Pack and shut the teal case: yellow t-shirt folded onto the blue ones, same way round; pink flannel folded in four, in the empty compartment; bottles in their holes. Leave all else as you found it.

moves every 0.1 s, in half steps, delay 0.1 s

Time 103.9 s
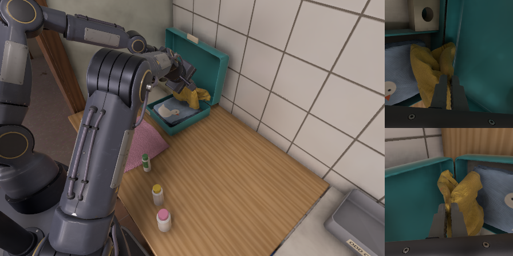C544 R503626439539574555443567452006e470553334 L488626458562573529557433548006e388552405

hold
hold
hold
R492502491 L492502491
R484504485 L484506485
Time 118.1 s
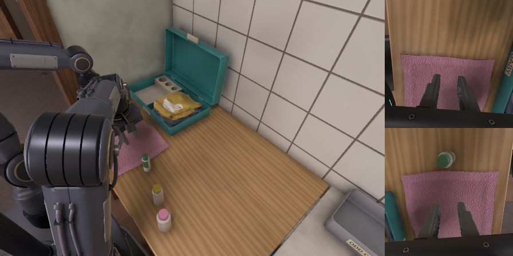C544 R452641377507599512425514435026e463556298 L422641412513599507575486565026e355558365

R491508487 L490506488498500501503
R481516474498502501500 L479514479500498503500
R471520467496502501500 L471520472500498503500
R470526462496502501500 L468524469498498504500
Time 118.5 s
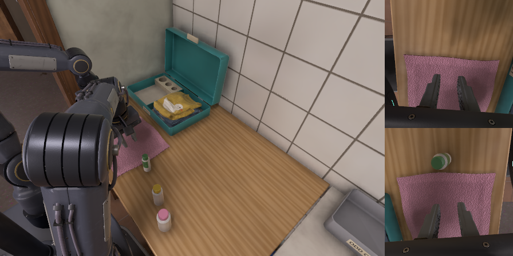C544 R449644374507599511424513436026e462556297 L419644409511599507574487566029e353558362

R469530461496504501500 L467528468497496505500
R470532462494504502500 L466532466497496505500
R473532465494504502500 L468532469497496505500
R477534470495504504500 L475532474497496505500
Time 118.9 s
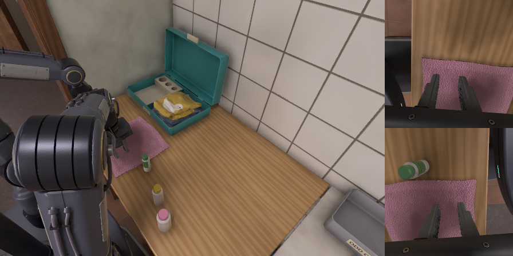C544 R443650366506600507423509437026e460556296 L412650403508600505573491568029e351558358

R481536474495502504500 L479534479497498505500
R487534482494502502500 L486534483498498504500
R491532487 L490532488
R494532490 L493530492
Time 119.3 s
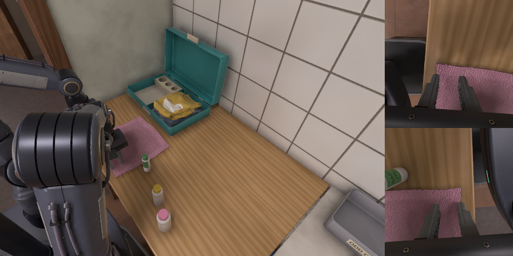C544 R439658362504600503421505439026e459556299 L408658399504600503572495569029e352558359

R496528493 L495528494
R498524494 L496526493
R499522496 L498522494
R499518496 L499516498
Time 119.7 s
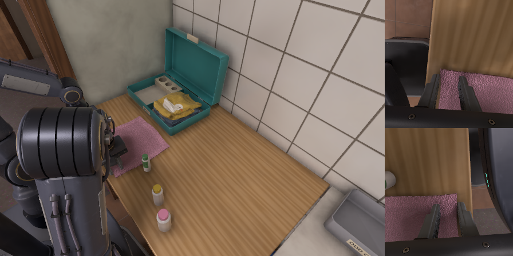C544 R438664361504600503421505438026e458557302 L407664398504600503572495569029e353558362

L499508498
hold
L502504499501500502497
L500502497501500502496
